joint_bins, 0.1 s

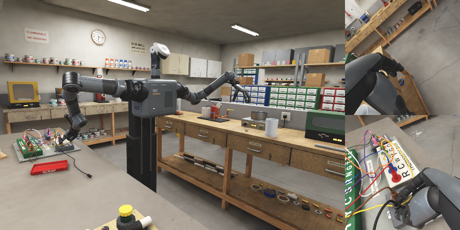R joints -49 99 -97 111 -30 -31 -12, -360 -482 84, -25 -68 -69, -76 58 -29, 1, tips 15 35 123, 25 59 126, 6 45 63, -14 43 56. L joints -30 65 65 106 86 -92 -12, 332 635 358, 0 0 -100, -100 0 0, 96, tips 17 13 122, 29 -106 123, 6 -107 125, -18 -107 121. Torso joints 754. Base. Camera 1103 -838 503, -71 68 -17, 69 73 2

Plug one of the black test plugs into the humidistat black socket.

129 127 128 127 129 129 127 0 128 128 128 128 128 128 128 128 128 128 128 128 128 128 128 128 128 128 128 255 128 128 128 128 128 128 128 128 128 128 128 128 128 128 128 128
